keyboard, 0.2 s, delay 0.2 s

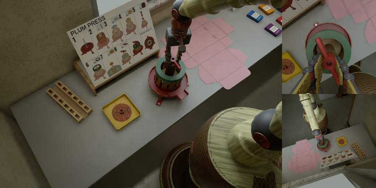R 163 801 602, 2 100 -1, 99 -2 12, 29. Base. Camera 1831, 2 88 47, 100 -2 0

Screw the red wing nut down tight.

> e1 x9
